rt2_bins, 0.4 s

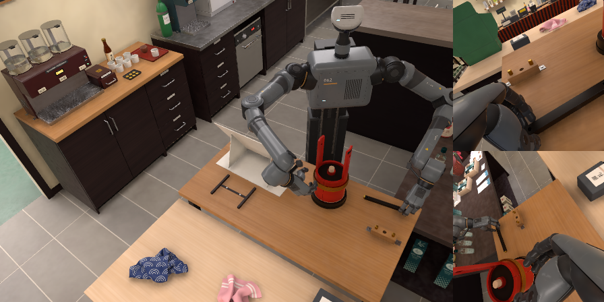R 555 -197 307, -82 45 -35, 54 40 -74, 43, tips 17 17 123, 26 76 125, 6 77 125, -13 40 67. L 510 236 20, -11 -18 -98, -86 51 0, 19, tips 17 -28 124, 25 -64 125, 6 -63 125, -13 -40 67. Base. Camera 1499 -364 1361, -73 -11 -68, -4 99 -12

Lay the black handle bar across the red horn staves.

0 128 128 128 128 128 128 141 128 128 128 128 128 128 128 128 128 128 128 128 128 128 128 128 128 128 255 128 124 128 127 132 128 128 132 128 128 128 128 128 128 128
